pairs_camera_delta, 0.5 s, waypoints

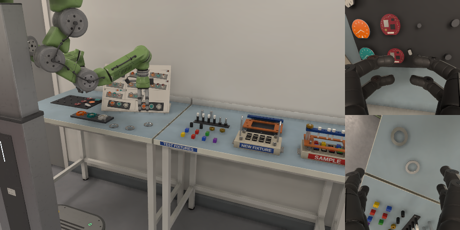R -150 -58 1489, -1 93 36, -9 -36 93, 126, tips 18 -74 147, 18 74 147, -18 74 147, -18 -74 147. L -586 -152 1957, 14 94 30, -87 -2 49, 26, tips 18 22 130, 18 -20 130, -18 -21 129, -18 21 130. Base. Camera 612, 1 -93 -36

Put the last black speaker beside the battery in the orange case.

R: position x=+0 y=+0 z=+0 | L: position x=-13 y=-2 z=-3 rotation rx=+0.7 ry=+25.8 rz=+17.7 grip=-7 thumb thumb_x=+0 thumb_y=-2 thumb_z=+1 index index_x=+0 index_y=+3 index_z=+1 middle middle_x=+0 middle_y=+2 middle_z=+2 ring ring_x=+0 ring_y=-4 ring_z=+1 | base forward=+0 left=+0 turn_left=+0.0
